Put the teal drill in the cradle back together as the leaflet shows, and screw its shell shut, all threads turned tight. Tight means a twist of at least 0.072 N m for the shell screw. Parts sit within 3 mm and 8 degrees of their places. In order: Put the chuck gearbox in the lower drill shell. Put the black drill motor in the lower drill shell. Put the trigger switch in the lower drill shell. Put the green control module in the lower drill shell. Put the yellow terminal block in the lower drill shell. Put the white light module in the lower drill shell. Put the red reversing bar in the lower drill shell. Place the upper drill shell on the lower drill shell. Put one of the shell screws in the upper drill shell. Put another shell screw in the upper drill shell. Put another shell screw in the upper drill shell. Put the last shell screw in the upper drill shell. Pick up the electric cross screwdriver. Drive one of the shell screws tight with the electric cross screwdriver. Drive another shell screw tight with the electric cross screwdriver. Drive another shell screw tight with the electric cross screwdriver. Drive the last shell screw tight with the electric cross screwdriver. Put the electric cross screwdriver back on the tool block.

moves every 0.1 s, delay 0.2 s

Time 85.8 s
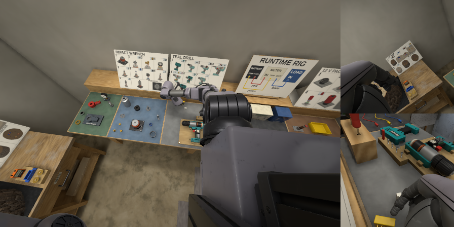C562 R526712390525587542550526417017t515525624i522569626m505544574r489540566l473538559e553627345 L388556259500600500599500487096t515512623i526395624m505394625r484394622l460398603e449569217 E417562

R502513501
R500510500
R500505500
hold
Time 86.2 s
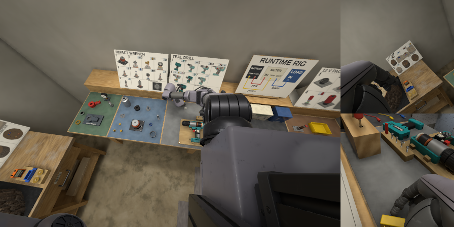C562 R529719391525587542550526417017t515525624i522569626m505544574r489540566l473538559e550630342 L388556259500600500599500487096t515512623i526395624m505394625r484394622l460398603e449569217 E417562

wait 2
Rt500503500i500496500
Rt500505500i499494500
hold
Rt500504500i499494500
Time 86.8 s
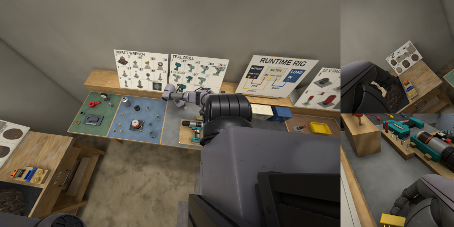C562 R529720391525587542550526417016t515525624i522568626m505544574r489540566l473538559e549631341 L388556259500600500599500487096t515512623i526395624m505394625r484394622l460398603e449569217 E417562

Ri499495499
Rt501510497i499488496m500500498r500500498l500500498
Rt502519494i498481492m500500497r500500497
Rt503522492i499480491m500500497l500500497
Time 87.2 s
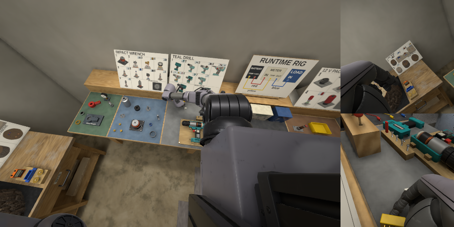C562 R529720391525587542550526417011t515528625i522563626m505544574r489540566l473538559e549631341 L388556259500600500599500487096t515512623i526395624m505394625r484394622l460398603e449569217 E417562

Rt503522493i498479492m500500497r500500497
Rt504521493m500500497r500500497l500500498
Ri498479491m500500497l500500498
Rt505521493m500500497r500500497l500500498
